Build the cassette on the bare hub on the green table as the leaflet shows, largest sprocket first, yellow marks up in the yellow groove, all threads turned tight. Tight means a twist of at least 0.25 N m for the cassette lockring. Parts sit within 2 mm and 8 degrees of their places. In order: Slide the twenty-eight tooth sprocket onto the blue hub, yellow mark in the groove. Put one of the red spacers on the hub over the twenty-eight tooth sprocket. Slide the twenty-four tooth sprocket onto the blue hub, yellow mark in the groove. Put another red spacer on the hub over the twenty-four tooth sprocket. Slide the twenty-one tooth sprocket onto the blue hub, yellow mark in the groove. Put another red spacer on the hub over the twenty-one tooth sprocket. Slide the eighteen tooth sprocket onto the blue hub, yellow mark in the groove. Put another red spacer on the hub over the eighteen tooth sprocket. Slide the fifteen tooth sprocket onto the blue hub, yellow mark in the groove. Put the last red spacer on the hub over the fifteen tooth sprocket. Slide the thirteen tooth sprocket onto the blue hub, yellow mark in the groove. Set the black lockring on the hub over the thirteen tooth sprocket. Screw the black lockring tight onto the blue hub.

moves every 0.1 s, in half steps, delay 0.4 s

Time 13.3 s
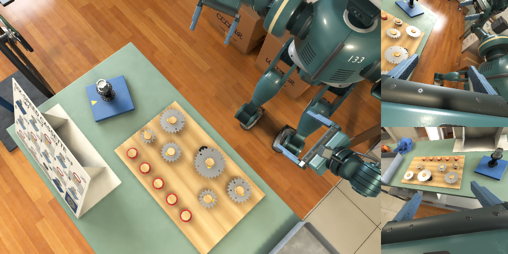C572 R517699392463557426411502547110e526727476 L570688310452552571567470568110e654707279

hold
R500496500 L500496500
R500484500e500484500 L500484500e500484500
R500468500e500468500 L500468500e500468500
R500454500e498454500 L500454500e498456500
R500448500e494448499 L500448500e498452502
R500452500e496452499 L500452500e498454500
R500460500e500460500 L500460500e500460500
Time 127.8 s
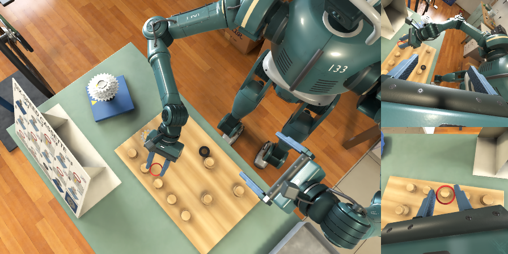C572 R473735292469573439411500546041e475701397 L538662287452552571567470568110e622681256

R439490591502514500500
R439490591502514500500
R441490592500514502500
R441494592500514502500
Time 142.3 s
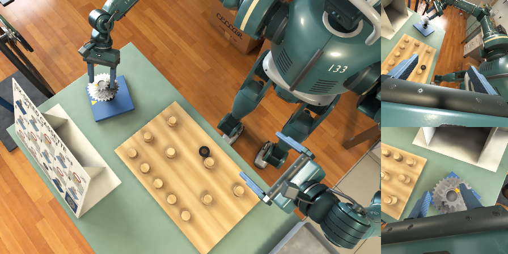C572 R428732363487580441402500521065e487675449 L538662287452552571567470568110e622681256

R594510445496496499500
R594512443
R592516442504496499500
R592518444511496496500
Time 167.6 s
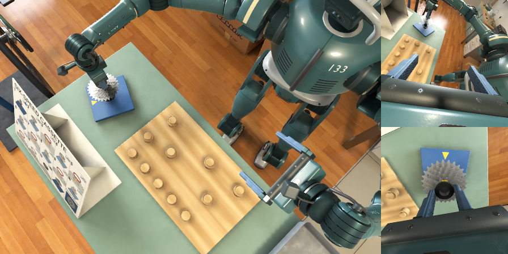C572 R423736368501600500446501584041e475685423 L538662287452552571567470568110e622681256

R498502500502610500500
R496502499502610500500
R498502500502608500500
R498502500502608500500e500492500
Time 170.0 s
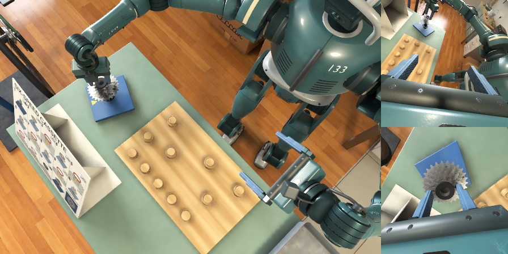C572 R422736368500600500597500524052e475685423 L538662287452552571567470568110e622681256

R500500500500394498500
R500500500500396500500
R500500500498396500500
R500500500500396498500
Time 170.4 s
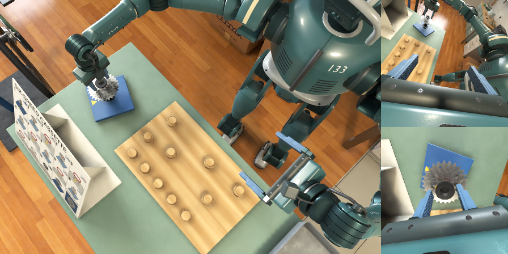C572 R422736368500600500553500585052e475685423 L538662287452552571567470568110e622681256

R500500500500396498500
R500500500500394500500
R500500502500394500500
R500500500500396500500
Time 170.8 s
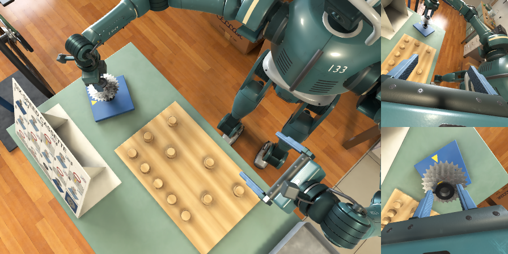C572 R422736368500600500479500598052e475685423 L538662287452552571567470568110e622681256

R500500500500396498500
R500500500498396498500
R500500500498396498500
R500500500500396500500e500490502
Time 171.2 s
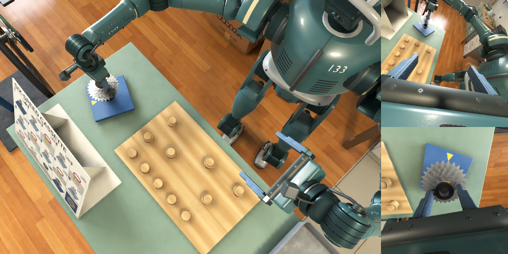C572 R422736368500600500416500555052e475685423 L538662287452552571567470568110e622681256

R500500500500396500500
R500500500500396500500
R500502502500394498500
R500500500500402498500
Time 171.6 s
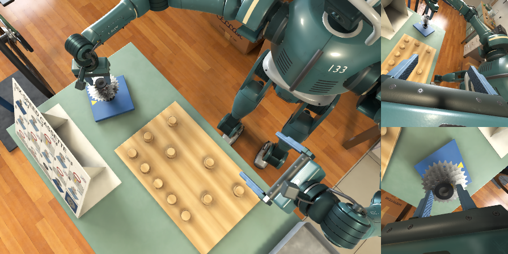C572 R422736368500600500402500482052e475685423 L538662287452552571567470568110e622681256

R500500500500438500500
hold
R500500500500496500500
R500500500500500500477
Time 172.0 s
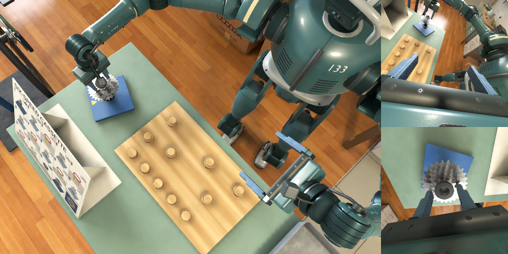C572 R422736368500600500442500418052e475684423 L538662287452552571567470568110e622681256

hold
hold
hold
R500500500500508500500
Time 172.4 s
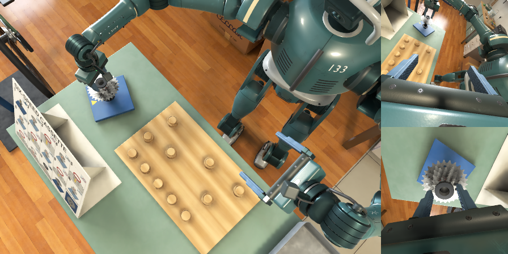C572 R422736368500600500458500409051e475684423 L538662287452552571567470568110e622681256

R500500500500542500500
R500500500500580500500
R500500500500598500500
R500500500500600502500
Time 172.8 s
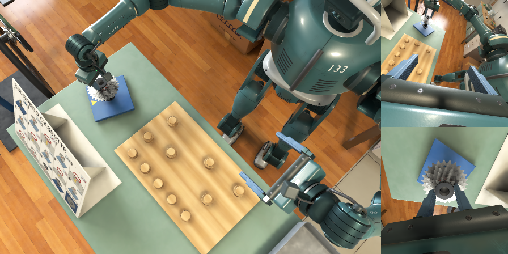C572 R422736368500600500458500409041e475684423 L538662287452552571567470568110e622681256

R498500500500602502500
R498500498500602502500
R498500498500602502500
R498500498500602502500
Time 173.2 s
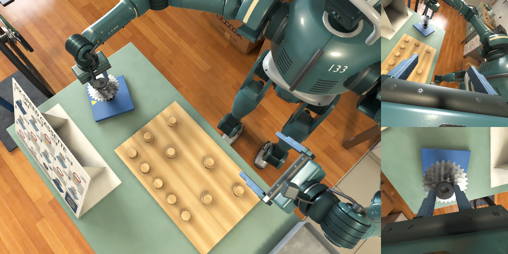C572 R422736368500600500415500447041e475684423 L538662287452552571567470568110e622681256

R498500500500602502500
R498500500502600502500
R498500500501602504500
R496500499501602504500
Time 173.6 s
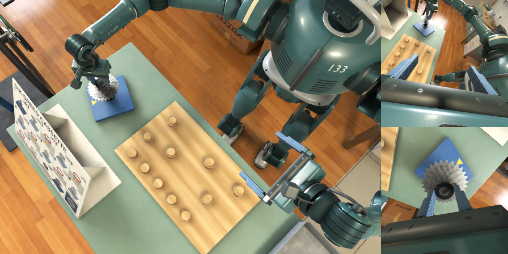C572 R422736368501600500402501518041e475685423 L538662287452552571567470568110e622681256

R496500499502602502500
R496500499502598502500e500494500
R496500499502584502500
R496500499502570502500
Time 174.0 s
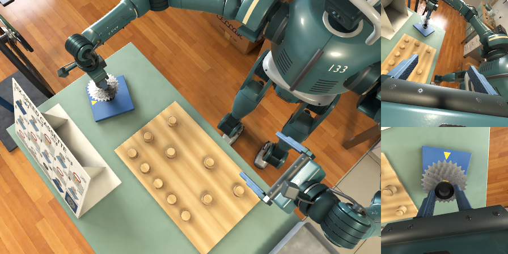C572 R423736368501600500440501580041e475685423 L538662287452552571567470568110e622681256

R496500499502564502500
R496500499502562502500
R496500499502560502500
R496500499502560502500
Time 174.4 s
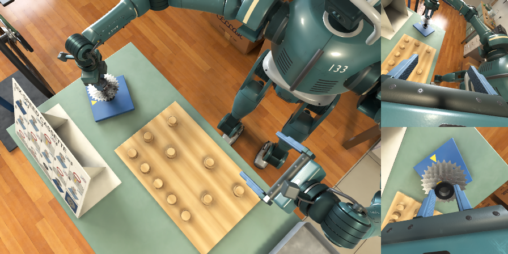C572 R423736368501600499502501600041e475685423 L538662287452552571567470568110e622681256

R496500499502560500500
R496500499502562500500
R496500501502562502500
R496500501500560502500
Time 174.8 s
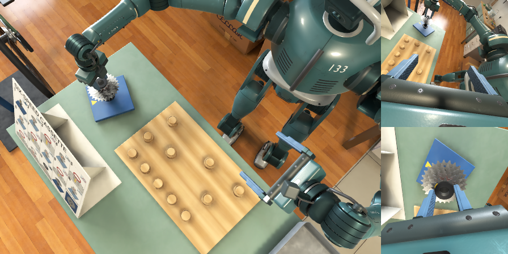C572 R423736368500600499545500589041e475685423 L538662287452552571567470568110e622681256

R496500501500560502500
R498500498500560500500
R499500496500546500500
R499500496500530500500
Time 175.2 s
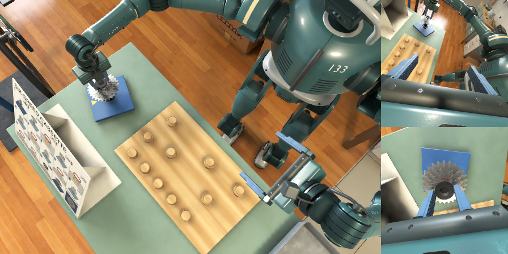C572 R422736368500600500579500561041e475685423 L538662287452552571567470568110e622681256

R500500500500500500500
hold
hold
hold
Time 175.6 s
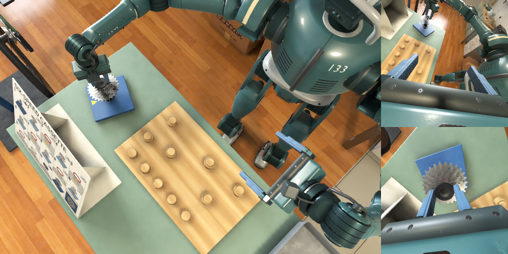C572 R422736368500600501596499528040e475686423 L538662287452552571567470568110e622681256

hold
R500500500500500500500
R500500500500514500500
R500500500500530500500
R500500500500526500500
hold
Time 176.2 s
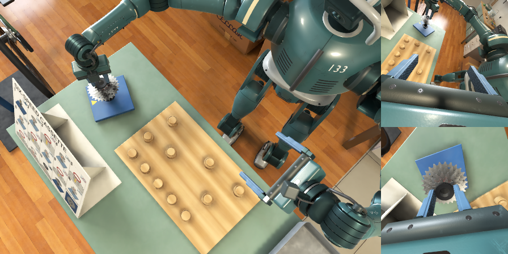C572 R422736368500600500596499530040e475686423 L538662287452552571567470568110e622681256

hold
R498500500500504500520
hold
hold
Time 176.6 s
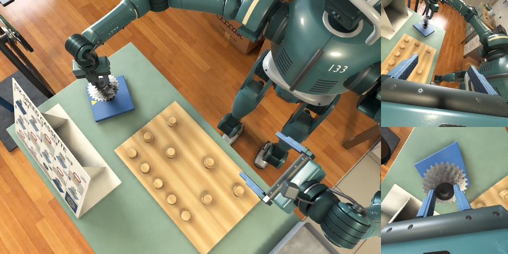C572 R422736368501600500599499517040e475686423 L538662287452552571567470568110e622681256

R500500500500500500500
hold
hold
R500498500500500500510
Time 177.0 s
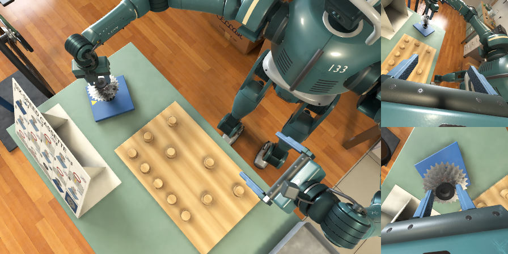C572 R422736368501600500599499515054e475686423 L538662287452552571567470568110e622681256

R500484500
R502466498
R506448499
R510436500
R523428505
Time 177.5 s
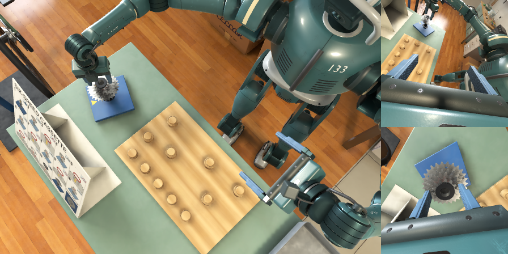C572 R422735368501600500599499515065e475686423 L538662287452552571567470568110e622681256

R535426508
R541434509
R539448508
R531464507
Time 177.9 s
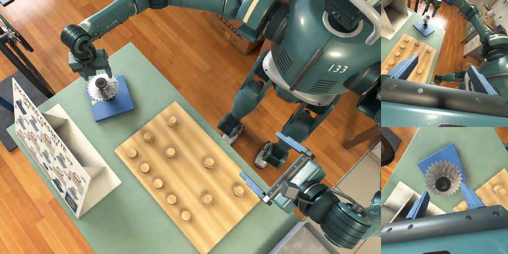C572 R424724368500600500599500515070e475683423 L538662287452552571567470568110e622681256

R523476505
R512488503498500498500
R504496501
hold
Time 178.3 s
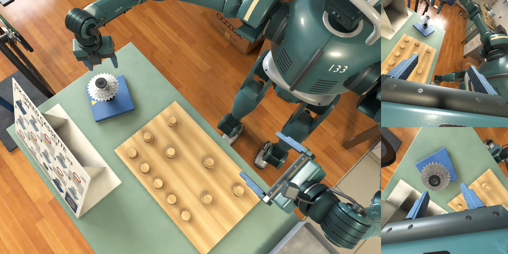C572 R433710371499600501599500515070e476679429 L538662287452552571567470568110e622681256

hold
hold
hold
hold
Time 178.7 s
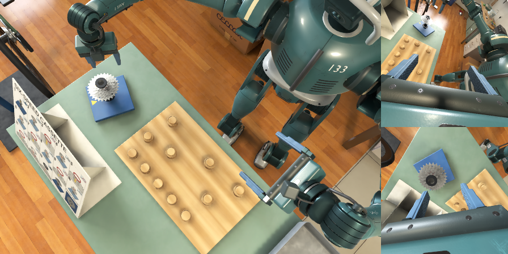C572 R434709372500600500599500515070e476679429 L538662287452552571567470568110e622681256

hold
hold
hold
hold
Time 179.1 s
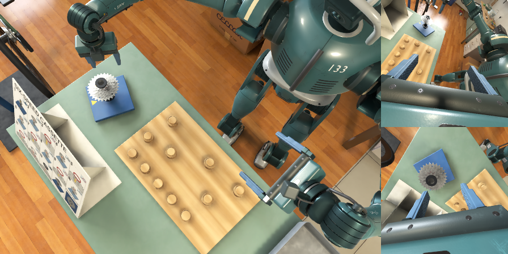C572 R434709372501600500599499515070e476679429 L538662287452552571567470568110e622681256

hold
hold
hold
hold
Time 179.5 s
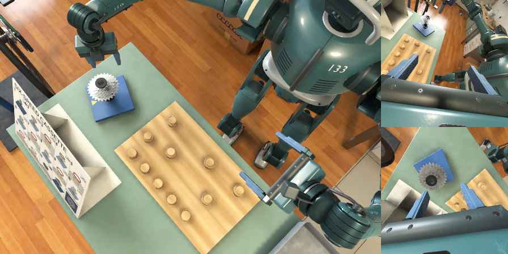C572 R434709372501600500599499515070e476679429 L538662287452552571567470568110e622681256

done
